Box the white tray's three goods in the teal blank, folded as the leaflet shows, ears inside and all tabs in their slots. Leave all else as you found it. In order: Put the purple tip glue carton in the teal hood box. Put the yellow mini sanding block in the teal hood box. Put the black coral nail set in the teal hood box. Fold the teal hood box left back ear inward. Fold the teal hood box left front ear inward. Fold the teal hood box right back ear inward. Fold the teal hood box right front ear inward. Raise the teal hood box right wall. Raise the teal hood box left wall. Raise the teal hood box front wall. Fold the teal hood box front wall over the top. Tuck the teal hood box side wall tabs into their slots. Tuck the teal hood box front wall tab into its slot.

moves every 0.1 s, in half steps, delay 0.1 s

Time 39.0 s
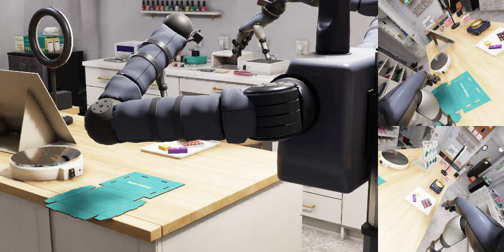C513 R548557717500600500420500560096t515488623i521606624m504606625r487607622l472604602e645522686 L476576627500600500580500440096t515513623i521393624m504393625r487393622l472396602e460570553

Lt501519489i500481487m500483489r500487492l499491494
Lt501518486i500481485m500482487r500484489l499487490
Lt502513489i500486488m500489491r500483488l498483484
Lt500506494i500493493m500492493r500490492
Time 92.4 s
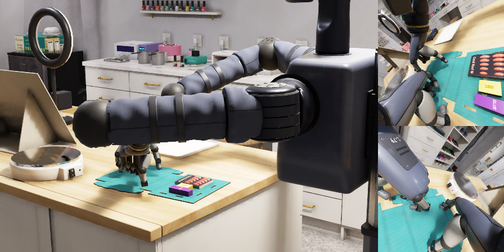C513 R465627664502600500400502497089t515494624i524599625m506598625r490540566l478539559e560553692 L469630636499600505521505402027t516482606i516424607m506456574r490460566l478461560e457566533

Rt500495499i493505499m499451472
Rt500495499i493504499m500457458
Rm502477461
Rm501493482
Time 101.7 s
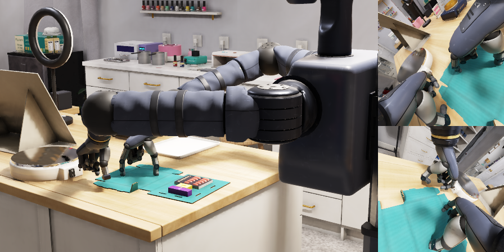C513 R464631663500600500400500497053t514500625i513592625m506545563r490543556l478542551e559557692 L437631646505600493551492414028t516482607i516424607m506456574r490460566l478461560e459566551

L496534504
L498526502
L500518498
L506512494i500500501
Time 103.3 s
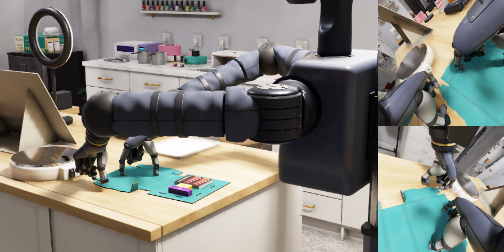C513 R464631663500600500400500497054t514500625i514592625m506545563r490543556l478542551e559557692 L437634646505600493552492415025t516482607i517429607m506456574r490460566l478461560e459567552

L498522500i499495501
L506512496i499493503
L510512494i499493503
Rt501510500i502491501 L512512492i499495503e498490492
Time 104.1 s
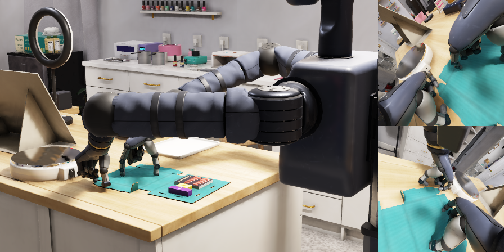C513 R465631663500600500400500497053t514500624i513593625m506545563r490543556l478542551e559556692 L440634644504600493552492415029t516482607i516420608m506456574r490460566l478461560e459564550

Rt501505501i502496501m500500502r500499503l501499502 L498496502i500502501
Rt501504501i502497501m500499504r500499504l501499503 L498494502i500502500
Rt501503501i502498501m500499504r500499504l501499503 L498494502i500502499
Rm500499504r500499503l500499503 L498496500
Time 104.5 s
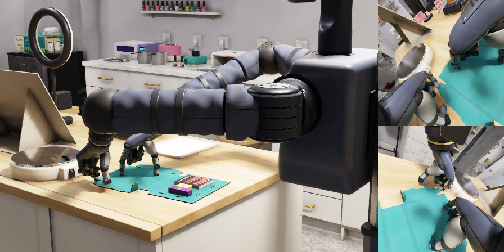C513 R464631663500600500400500497053t514500624i514592625m506544566r490542559l479541553e559556692 L440633644504600493552492415028t516482607i516423609m506456574r490460566l478461560e459564549

Ri501498500m500500503r500499502l500499503 L500498500i500501499
Rt501507500i502494500l500500501 L504500498
Rt501512501i502490501m500501498r500501498l500501498 L506504496
Rt501510500i502492501m500500497r500500497l501501498 L508508494
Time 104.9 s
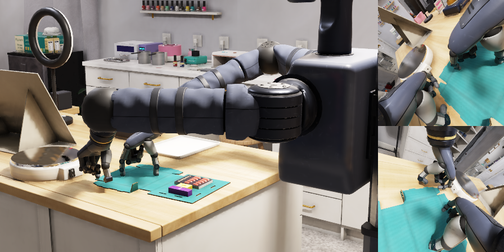C513 R464631663500600500400500497053t514500624i514592625m506544569r490541561l478540555e559556692 L442631643505600493552492415027t516482607i516424608m506456574r490460566l478461560e458563548

Rt501508501i501494501m500500497r500500497l500501498 L508512494
Rt501506501i501495501r499501499 L508514494
Rt501504501i501497501r499501500 L506514496
Rm500500502r500500502l501499501 L504512498
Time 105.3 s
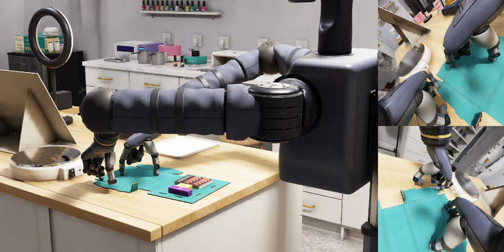C513 R464631663500600500400500497053t514500624i513592625m506544566r490542559l478541553e559556692 L445633641504600493552492415027t516482607i516424608m506456574r490460566l478461560e458563546

Rt501503500i502498500m500500503r500499503l501499502 L502510500
Ri502499500m500500503l501499503
Rt501502500m500500503r500500502
R506540502r500500502
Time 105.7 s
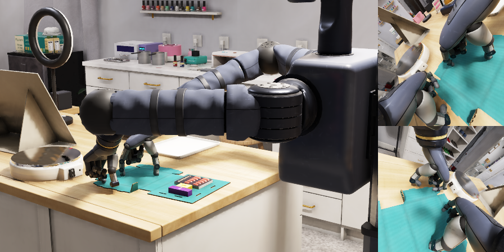C513 R464631663500600500400500497054t514500624i514593625m506544569r490541562l479540556e559556692 L445634641505600493552491415027t516482607i516424608m506456574r490460566l478461560e458564546

Ri501499501m500500502l500499501 L494502504
L488492508
Rr500500501l500500501 L482482511
Rm500500501 L482478513
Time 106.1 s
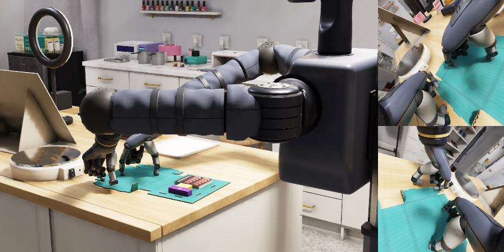C513 R464631663500600500400500497053t514500624i514593625m506544572r490541564l479539558e559556692 L443631642505600493552492415027t516482607i516424608m506456574r490460566l478461560e458563546

L482482513
L465494523
Rr500500501 L451508533
L463520525
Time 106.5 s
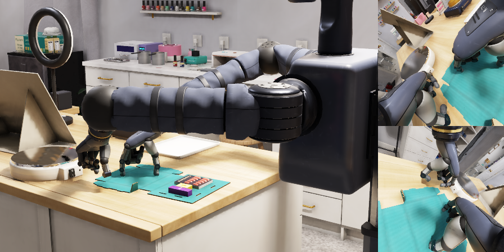C513 R465631663500600500400500497053t514500624i514593625m506544573r490541564l479539558e559556692 L437629646505600493552491415027t516482607i516424608m506456574r490460566l478461560e459563551

Rt501501501l500500501 L486526510
L496528502
Ri501500500 L496530500
L496530502
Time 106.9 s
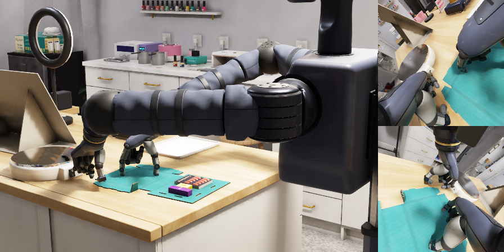C513 R464631663500600500400500497053t514500624i514593625m506544573r490541565l478539559e559556692 L436634646505600493552491415027t516482607i516424608m506456574r490460566l478461560e459566552

L498526504
L502516500
L508512494
L512512490i500499501
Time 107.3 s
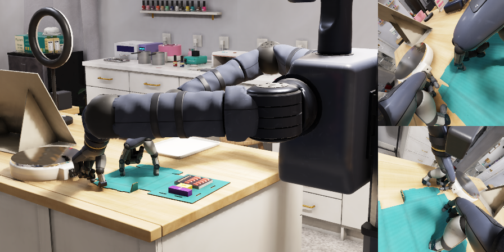C513 R464631663500600500400500497053t514500624i514593625m506544573r490541565l478539559e559556692 L437636646504600494552492415027t516482607i516424607m506456574r490460566l478461560e459567551

L514510490
L510506494e498492494
L506502498i500504500e500486496
L504498500i501507500e498492500
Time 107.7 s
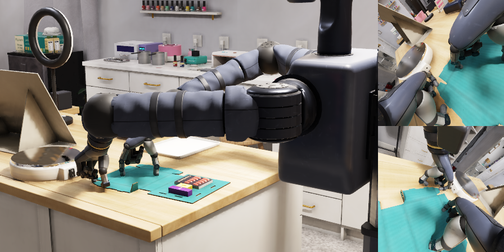C513 R464631663500600500400500497053t514500624i514592625m506544573r490541565l478539559e559556692 L439635644504600493553492415030t516482607i515418609m506456574r490460566l478461560e459565550

L504496500i501508499
L504496500i501509498
L504492500i502511498
L504496500i502511497
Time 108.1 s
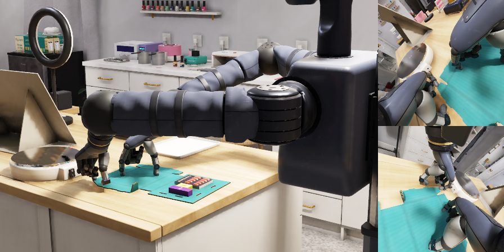C513 R464631663500600500400500497054t514499624i514592625m506544573r490541565l478539559e559556692 L440632644504600493553492415029t516482607i516420609m506456574r490460566l478461560e458564549

L504498500i502511497
L506502498
L508504494i501507498
L510508492
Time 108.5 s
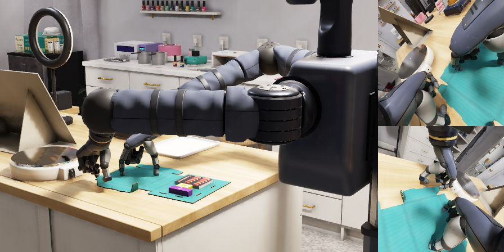C513 R464631663500600500400500497053t514500624i514593625m506544573r490541565l478539559e559556692 L441631644504600493552492415025t516482607i517428606m506456574r490460566l478461560e458564548

L510510492i500503500
L512512492i500501501
L510514492i500500501
L508514494i500499501
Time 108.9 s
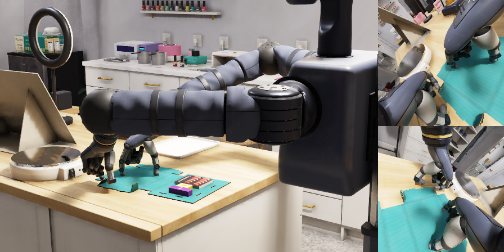C513 R464631663500600500400500497053t514500624i514593625m506544573r490541565l478539559e559556692 L444633641504600493552492415025t516482607i517428607m506456574r490460566l478461560e458564546

L504514496i500498501
L502510500i500498501
Li499497500
hold
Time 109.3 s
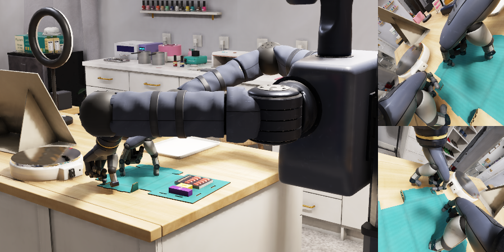C513 R464631663500600500400500497053t514500624i514593625m506544573r490541565l478539559e559556692 L446634641505600493552492415026t516482607i516426607m506456574r490460566l478461560e458564545

Li499497500
hold
Li500498501
L494508504
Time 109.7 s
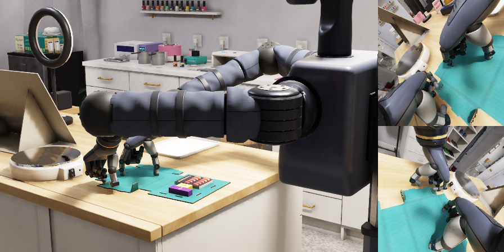C513 R464631663500600500400500497053t514500624i514593625m506544573r490541565l478539559e559556692 L446634641505600493552492415027t516482607i516424607m506456574r490460566l478461560e458564545

hold
L496508504
hold
Li499499501
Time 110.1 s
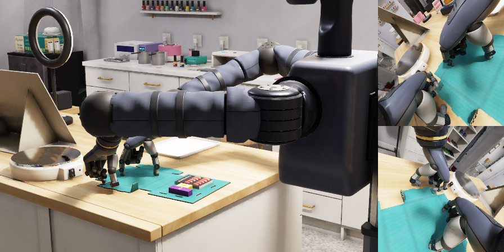C513 R464631663500600500400500497053t514500624i514593625m506544573r490541565l478539559e559556692 L445634641504600493552492415027t516482607i516424607m506456574r490460566l478461560e458565545

hold
hold
hold
hold
